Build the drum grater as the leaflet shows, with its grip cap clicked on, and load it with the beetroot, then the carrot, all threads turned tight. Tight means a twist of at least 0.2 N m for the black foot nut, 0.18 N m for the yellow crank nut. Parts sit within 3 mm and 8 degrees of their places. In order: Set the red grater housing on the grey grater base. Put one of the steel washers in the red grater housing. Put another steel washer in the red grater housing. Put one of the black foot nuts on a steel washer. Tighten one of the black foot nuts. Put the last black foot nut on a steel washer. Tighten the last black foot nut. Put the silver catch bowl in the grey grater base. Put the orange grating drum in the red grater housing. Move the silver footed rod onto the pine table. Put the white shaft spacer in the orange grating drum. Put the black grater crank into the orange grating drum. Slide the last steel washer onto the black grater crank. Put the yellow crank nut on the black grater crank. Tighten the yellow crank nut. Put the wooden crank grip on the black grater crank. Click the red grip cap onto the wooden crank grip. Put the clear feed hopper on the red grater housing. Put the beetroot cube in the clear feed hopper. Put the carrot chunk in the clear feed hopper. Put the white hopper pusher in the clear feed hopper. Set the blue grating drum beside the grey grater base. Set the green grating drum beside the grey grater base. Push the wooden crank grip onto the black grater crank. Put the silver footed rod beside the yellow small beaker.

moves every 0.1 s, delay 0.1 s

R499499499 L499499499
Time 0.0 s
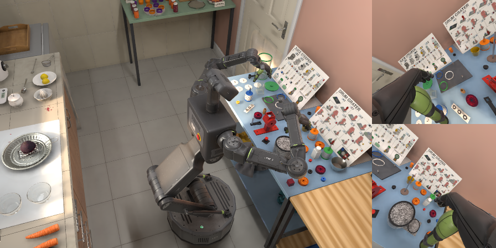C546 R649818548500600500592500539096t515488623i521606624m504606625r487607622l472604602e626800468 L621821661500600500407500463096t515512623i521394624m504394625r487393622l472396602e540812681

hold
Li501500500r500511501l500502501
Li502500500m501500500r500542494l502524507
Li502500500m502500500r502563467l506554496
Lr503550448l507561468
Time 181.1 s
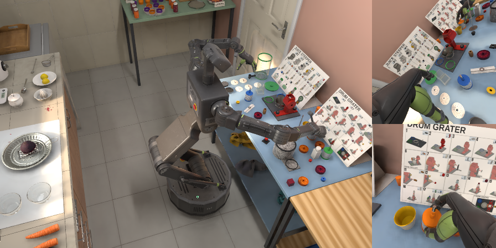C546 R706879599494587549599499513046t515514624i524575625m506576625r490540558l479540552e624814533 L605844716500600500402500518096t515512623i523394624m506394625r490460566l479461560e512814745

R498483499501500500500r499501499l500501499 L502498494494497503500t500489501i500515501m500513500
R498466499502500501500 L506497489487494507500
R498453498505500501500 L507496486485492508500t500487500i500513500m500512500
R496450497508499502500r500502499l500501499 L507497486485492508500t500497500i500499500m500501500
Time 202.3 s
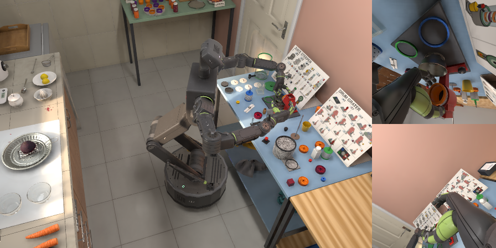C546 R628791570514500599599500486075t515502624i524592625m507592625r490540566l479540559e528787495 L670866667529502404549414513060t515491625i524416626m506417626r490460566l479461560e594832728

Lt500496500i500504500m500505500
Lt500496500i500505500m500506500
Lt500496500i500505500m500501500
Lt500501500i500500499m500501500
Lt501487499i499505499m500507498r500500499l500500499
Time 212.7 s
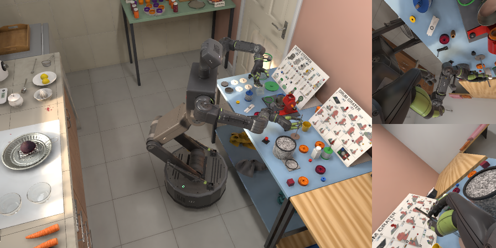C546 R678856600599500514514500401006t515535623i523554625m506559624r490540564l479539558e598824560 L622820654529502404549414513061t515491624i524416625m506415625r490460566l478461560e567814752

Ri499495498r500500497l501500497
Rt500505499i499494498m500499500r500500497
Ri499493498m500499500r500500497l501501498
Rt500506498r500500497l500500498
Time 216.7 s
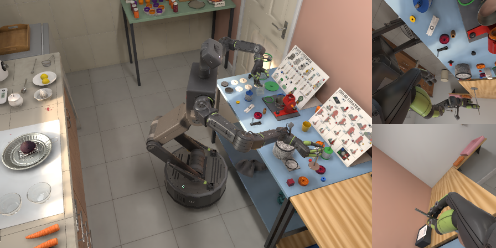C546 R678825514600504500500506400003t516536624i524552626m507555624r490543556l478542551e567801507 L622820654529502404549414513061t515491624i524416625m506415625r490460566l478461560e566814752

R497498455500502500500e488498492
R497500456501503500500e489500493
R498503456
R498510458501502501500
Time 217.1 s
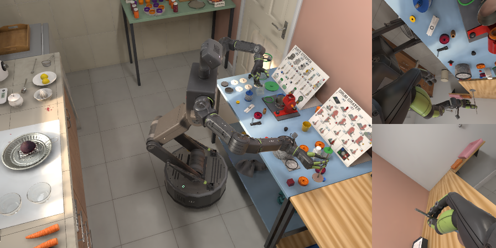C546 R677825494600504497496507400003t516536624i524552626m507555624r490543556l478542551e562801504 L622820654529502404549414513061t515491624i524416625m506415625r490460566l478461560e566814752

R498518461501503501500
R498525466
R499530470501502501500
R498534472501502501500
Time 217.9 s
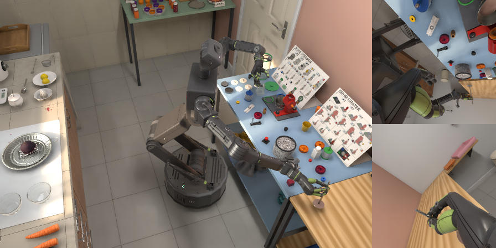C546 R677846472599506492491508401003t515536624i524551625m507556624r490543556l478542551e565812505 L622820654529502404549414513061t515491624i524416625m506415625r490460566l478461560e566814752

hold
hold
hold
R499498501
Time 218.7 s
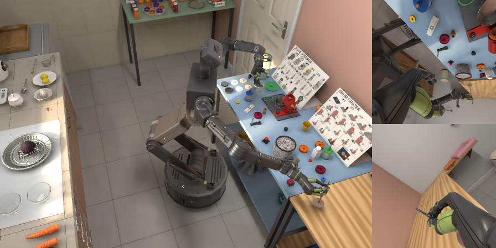C546 R677845472599506491491508401000t518539623i522549624m506554623r490543556l478542551e565812505 L622820654529502404549414513061t515491624i524416625m506415625r490460566l478461560e566814752

Rt498507498i500497499
hold
hold
hold
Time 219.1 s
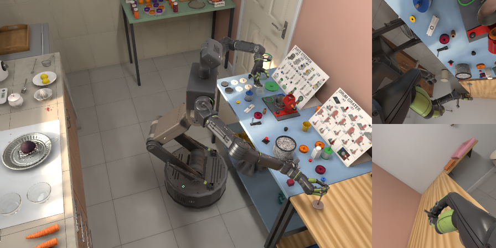C546 R677846472599506491491508401000t516541622i523550625m506553623r490543556l478542551e565812505 L622820654529502404549414513061t515491624i524416625m506415625r490460566l478461560e566814752

hold
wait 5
R501500500
R504501500
R505501500
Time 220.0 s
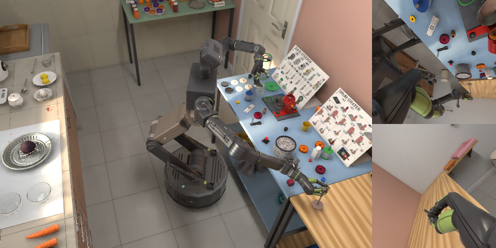C546 R678846472599506491491508401000t516541622i523550625m506553623r490543556l478542551e566812506 L622820654529502404549414513061t515491624i524416625m506415625r490460566l478461560e566814752

R505501499t500505498
R505501499
R504501499t499494502i500502501m500500503r500497510l501497509
R502500500
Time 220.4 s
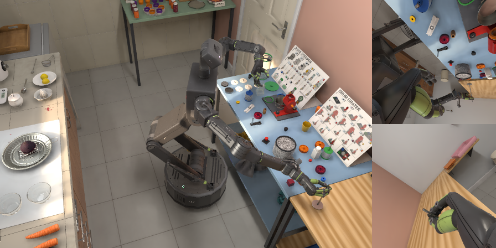C546 R681847471599506491491508401000t515540623i524551625m506553624r490542558l479541553e568813508 L622820654529502404549414513061t515491624i524416625m506415625r490460566l478461560e566814752

Rm500498502
Rt500501500i500498500m500500499
Rt501508498i499495498m500498498r500500499l500501499
Rt501509497m500498498r500500498l500500498
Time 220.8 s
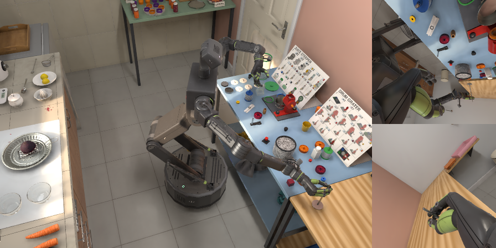C546 R681847471599506491491508401000t515538624i523550625m506552624r490540566l479539559e568814508 L622820654529502404549414513061t515491624i524416625m506415625r490460566l478461560e566814752

Rt500501499i500502500m500503500
Rt500489501i502514501m500513501r500500501l500500501
Rt500481502i502520501m500519502
Ri500517500m500516501
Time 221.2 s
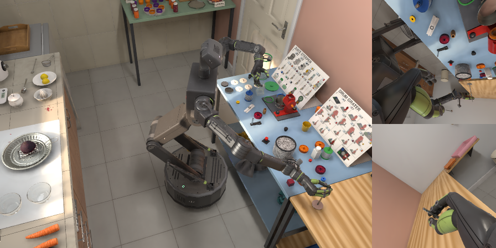C546 R681847471599506491491508401016t515531624i525561626m506563625r490540565l478539559e568814508 L622820654529502404549414513061t515491624i524416625m506415625r490460566l478461560e566814752

Ri499511499
R499499500t500496500i499505500
hold
hold
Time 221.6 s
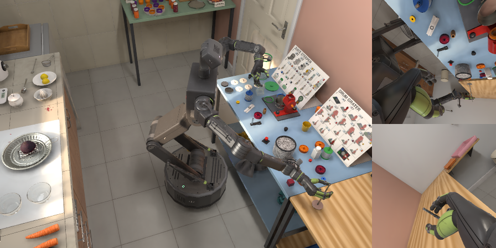C546 R681847471599506491491508401036t515521625i524573626m506572625r490540566l478539559e568814508 L622820654529502404549414513061t515491624i524416625m506415625r490460566l478461560e566814752

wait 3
R485493502
R470488503
R461482500
R459479499
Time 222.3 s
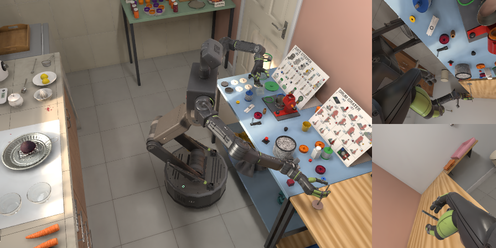C546 R673844472599506491491508401036t515521625i524573626m506572625r490540566l478539559e558810501 L622820654529502404549414513061t515491624i524416625m506415625r490460566l478461560e566814752

R457475496
R455472494
R454469492
R457471493
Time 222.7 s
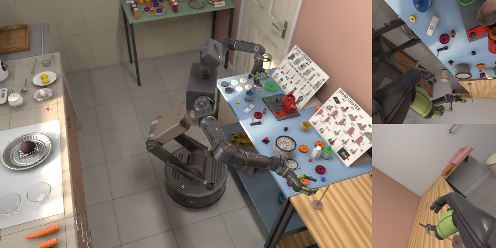C546 R655834469599506491490508401036t515521625i524573626m506572625r490540566l478539559e537806493 L622820654529502404549414513061t515491624i524416625m506415625r490460566l478461560e566814752

R473481496
R490493499
hold
hold
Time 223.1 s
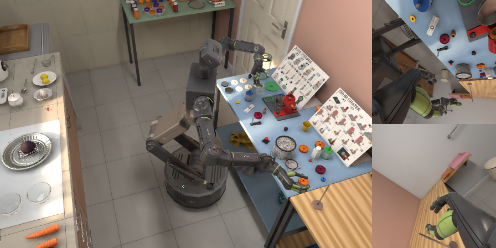C546 R645828468599506491491508401036t515521625i524573626m506572625r490540566l478539559e528807492 L622820654529502404549414513061t515491624i524416625m506415625r490460566l478461560e567814752

hold
hold
R499498500
R499496499501500499500
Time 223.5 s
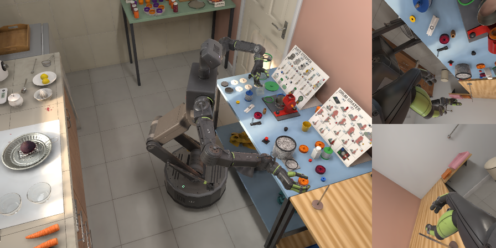C546 R646828468599506491491508401036t515521625i524573626m506572625r490540566l478539559e528807492 L622820654529502404549414513061t515491624i524416625m506415625r490460566l478461560e567814752

R499493497501501497500
R499489494501503496500
R499485492502504494500
R498481490503504492500
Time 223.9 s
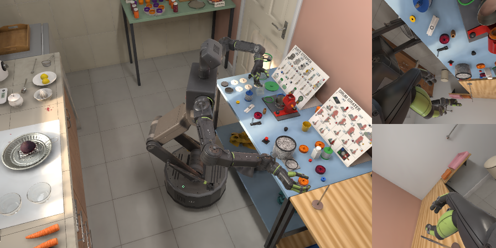C546 R646825466599502489489510401036t515521625i524573626m506572625r490540566l478539559e529806492 L622820654529502404549414513061t515491624i524416625m506415625r490460566l478461560e567814752

R497478488504505490500
R496474485504507488500
R494471482505508486500e503503500 Le499500500
R492469480505508484500e502505499
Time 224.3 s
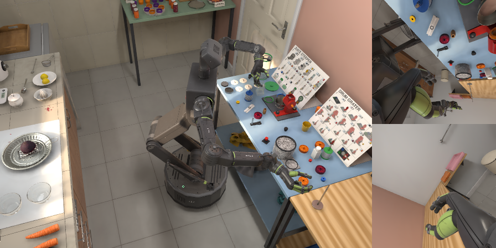C546 R644814459597487480483519403036t515521625i524573626m506572625r490540566l478539559e530807492 L622820654529502404549414513061t515491624i524416625m506415625r490460566l478461560e567814752

R488468478506509482500e502503500
R486465477507509480500e503501499
R482464475507510478500e503502499
R477464474507511476500e503502499
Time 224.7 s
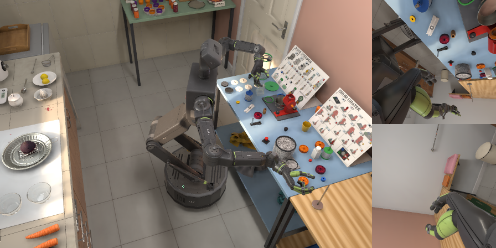C546 R639800448587464465478534409036t515521625i524573626m506572625r490540566l478539559e531808492 L622820654529502404549414513061t515491624i524416625m506415625r490460566l478461560e567814752

R473466472508511475500e503503500
R469467471509512473500e503503500 Le501503499
R464469470509513472500e504504500 Le500498499
R459473471509513471500e503503500
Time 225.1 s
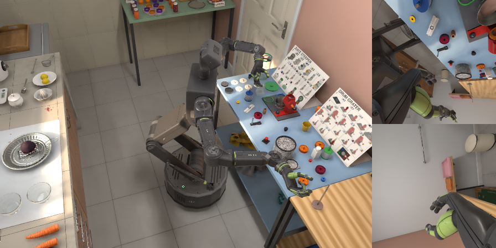C546 R626785435561442446480554419036t515521625i524573626m506572625r490540566l478539559e532809492 L622820654529502404549414513061t515491624i524416625m506415625r490460566l478461560e567814752

R455479471509514469500e502504500 Le500501499
R450483471508515468500e503505500 Le499502500
R447489472508515467500e503505501
R445495474508516466500e502506500 Le500497499
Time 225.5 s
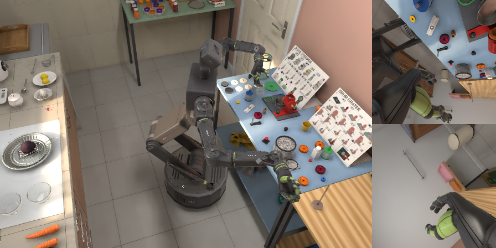C546 R605777421517432429493571430036t515521625i524573626m506572625r490540566l478539559e533811492 L622820654529502404549414513061t515491624i524416625m506415625r490460566l478461560e567815752

R443499477507516465500e502505501
R444500482505516464500e502504501
R447499487503516462500e506506502
R452497492501515460500e511505502
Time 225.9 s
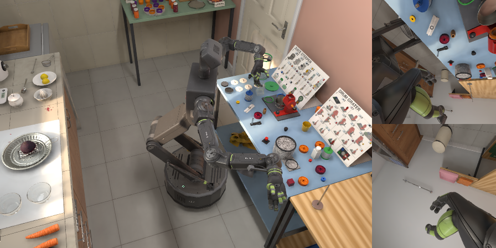C546 R579777410466445424517576437036t515521625i524573626m506572625r490540566l478539559e534813493 L622820654529502404549414513061t515491624i524416625m506415625r490460566l478461560e567814752

R457494496497515458500e513503503
R461490500493514457500e517500502
R465487503491514455500e519498504
R467488504490514454500e521497506
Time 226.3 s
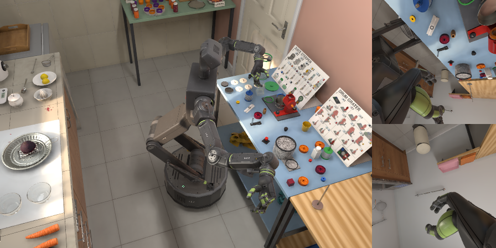C546 R559776409425478438545552428036t515521625i524573626m506572625r490540566l478539559e541814494 L622820654529502404549414513061t515491624i524416625m506415625r490460566l478461560e567814752

R469493504489515455500e523495506
R472499504490516457500e522494507
R476506504492517459500e522492508
R481512504494517462500e521490509
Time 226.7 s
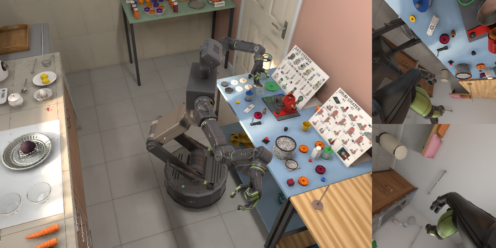C546 R546777410414527457547509412036t515521625i524573626m506572625r490540566l478539559e550811497 L622820654529502404549414513061t515491624i524416625m506415625r490460566l478461560e567814752

R486517504495517465500e521491508
R491521504497517467500e520490510
R496524504499516470500e518490510
R502525504500515473500e516489509
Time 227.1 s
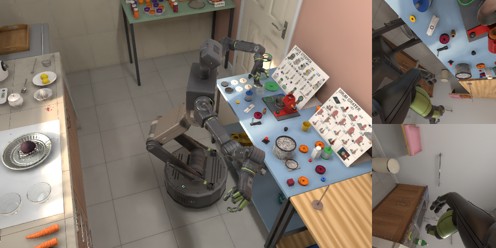C546 R542787412430567475522486403036t515521625i524573626m506572625r490540566l478539559e559807501 L622820654529502404549414513061t515491624i524416625m506415625r490460566l478461560e567814752

R506524505501514475500e515488509
R509523506502513478500e514489510
R512522507502512481500e514489509
R515520507502511483500e512490508
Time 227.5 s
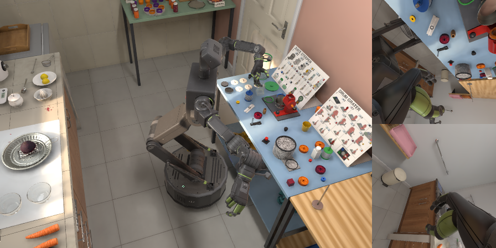C546 R546799415455588489496486401036t515521625i524573626m506572625r490540566l478539559e565802505 L622820654529502404549414513061t515491624i524416625m506415625r490460566l478461560e567814752

R516518507503510485500e510488508
R516516507503509487500e509489508
R515513507503507489500e507492507
R514510507503506491500e506492507
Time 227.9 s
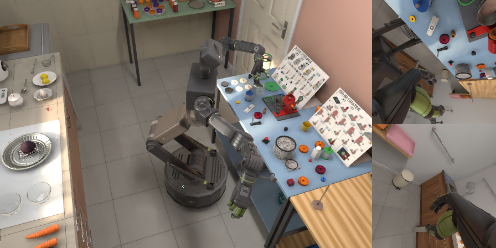C546 R554808418474597498480493402036t515521625i524573626m506572625r490540566l478539559e569798509 L622820654529502404549414513061t515491624i524416625m506415625r490460566l478461560e567814752

R513508506502505493500e506492506
R512506505502504494500e504494506
R509505505501503496500e504496503
R506503504501502497500e503497503
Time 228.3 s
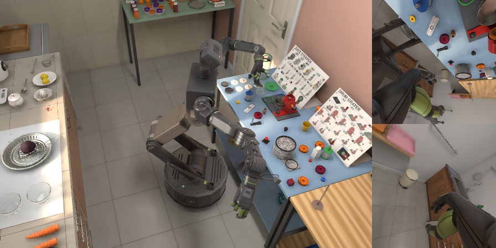C546 R560812420484599503472499404036t515521625i524573626m506572625r490540566l478539559e571795511 L622820654529502404549414513061t515491624i524416625m506415625r490460566l478461560e567814752

R503501503501502498500e501498502
R501500502
hold
hold
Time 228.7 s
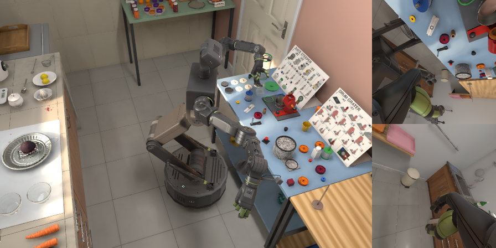C546 R562813421486599504470500405036t515521625i524573626m506572625r490540566l478539559e571795511 L622820654529502404549414513061t515491624i524416625m506415625r490460566l478461560e567814752

hold
B499502504
B498507515
B496514529
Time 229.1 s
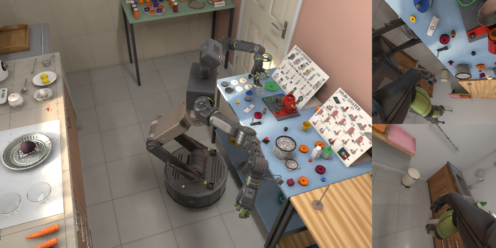C546 R565813422486599505472500404036t515521625i524573626m506572625r490540566l478539559e573795514 L622820656530503405549414513061t515491624i524416625m506415625r490460566l478461560e564814754

B494522543
B491528555
B490532564
B488534570
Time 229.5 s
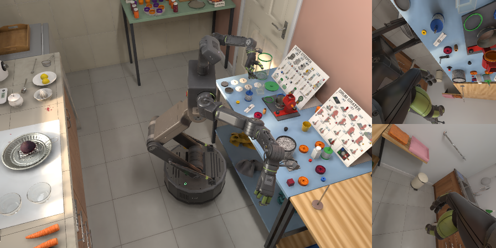C546 R595812445486599502487500401036t515521625i524573626m506572625r490540566l478539559e588795535 L614820685545502411546414521061t515491624i524416625m506415625r490460566l478461560e541814771

B488536573
B488536573
B489534570
B489531564
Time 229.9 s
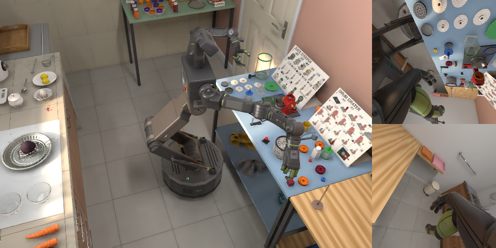C546 R628813481486599499509500400036t515521625i524573626m506572625r490540566l478539559e602795568 L595820719563502422540414530061t515491624i524416625m506415625r490460566l478461560e506814789

R499499499 B491527555
B493521543
B496515530
B498508515
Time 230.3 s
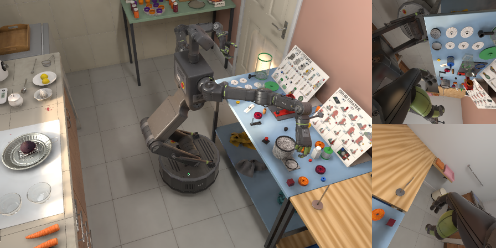C546 R644812508486599496522500403036t515521625i524573626m506572625r490540566l478539559e607795590 L579820739573502432536414536061t515491624i524416625m506415625r490460566l478461560e482814795

B500504508
B503506514
B505513529
B507521543
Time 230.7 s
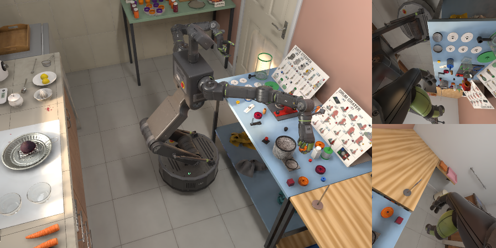C546 R652814516486599497527501404036t515521625i524573626m506572625r490540566l478539559e610794598 L576820744576503436534414537061t515491624i524416625m506415625r490460566l478461560e475814798

B508527555
B510532564
B510535570
B510536572
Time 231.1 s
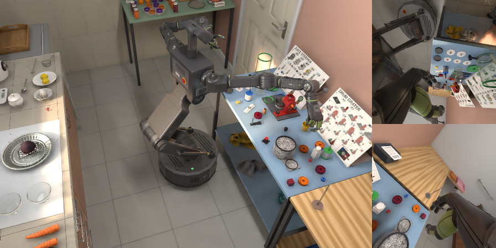C546 R674812561487599494544500410036t515521625i524573626m506572625r490540566l478539559e618794633 L557820772587502451527414543061t515491624i524416625m506415625r490460566l478461560e448814804

B510535573
B510534571
B510531565
B508527555
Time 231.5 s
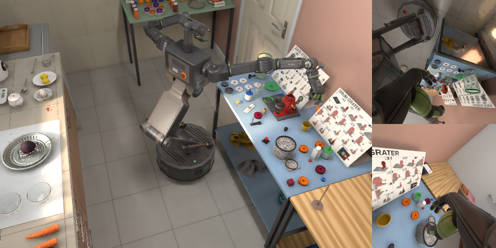C546 R689812614489599491562500422036t515521625i524573626m506572625r490540566l478539559e620794673 L530820795595502470517414548061t515491624i524416625m506415625r490460566l478461560e418814804

B507521544
B505515531
B503508517
B502503508
